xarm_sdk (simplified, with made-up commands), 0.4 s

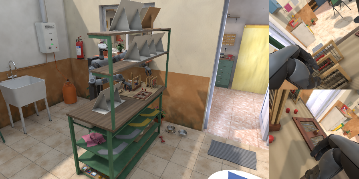R 590 -123 995, 0 -1 -100, 84 55 0, 37, tips 17 20 124, 26 73 125, 6 73 125, -13 40 67. L 637 373 1090, 7 1 -100, -100 -5 -7, 18, tips 17 -30 123, 25 -64 125, 6 -64 125, -13 -40 67. Base. Camera 1816 -1952 1857, -49 80 -36, 85 52 0
right.set_servo_cartesian([589.7, -123.4, 995.2, -179.8, 0.3, 123.2])
right.set_gripper_position(324)
right.move_thumb(16.7, 20.2, 124.0)
right.move_index(25.9, 73.2, 125.1)
right.move_middle(5.6, 73.3, 124.7)
right.move_ring(-13.1, 40.0, 66.7)
left.set_servo_cartesian([636.7, 373.4, 1090.3, -175.8, 0.2, -86.9])
left.set_gripper_position(155)
left.move_thumb(16.7, -29.8, 123.5)
left.move_index(25.0, -64.1, 125.0)
left.move_middle(5.6, -63.6, 124.5)
left.move_ring(-13.1, -40.0, 66.6)
base.move(0.0, 0.0, 0.0)

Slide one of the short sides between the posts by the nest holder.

right.set_servo_cartesian([589.7, -123.5, 995.1, -179.8, 0.3, 123.2])
right.set_gripper_position(322)
right.move_thumb(16.8, 20.1, 124.0)
right.move_index(26.2, 73.0, 125.3)
right.move_middle(5.6, 73.4, 124.7)
right.move_ring(-13.3, 40.1, 65.9)
left.set_servo_cartesian([636.2, 372.0, 1088.8, -176.2, 0.0, -86.9])
left.set_gripper_position(156)
left.move_thumb(16.7, -29.2, 123.4)
left.move_index(25.4, -64.3, 125.2)
left.move_ring(-13.1, -40.0, 66.7)
